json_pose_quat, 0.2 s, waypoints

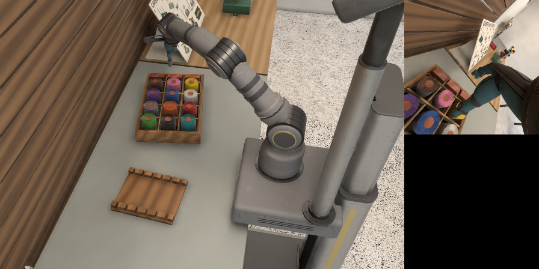R 487 -363 999, 1 0 -100, 15 -99 0, 81, tips 12 -10 103, 18 88 104, 3 89 106. Base. Camera 135 865 1878, 13 -69 -71, -98 -19 0
{"arm": {"position": [0.487, -0.363, 0.999], "rotation": [0.002, -0.997, -0.074, -0.007], "gripper": 0.081, "thumb": [0.012, -0.010, 0.103], "index": [0.018, 0.088, 0.104], "middle": [0.003, 0.089, 0.106]}, "base": [0.000, 0.000, 0.000]}

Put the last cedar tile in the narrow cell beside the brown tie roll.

{"arm": {"position": [0.484, -0.361, 1.001], "rotation": [0.002, -0.997, -0.073, -0.004], "thumb": [0.012, -0.010, 0.104], "index": [0.018, 0.088, 0.105], "middle": [0.004, 0.089, 0.106]}}
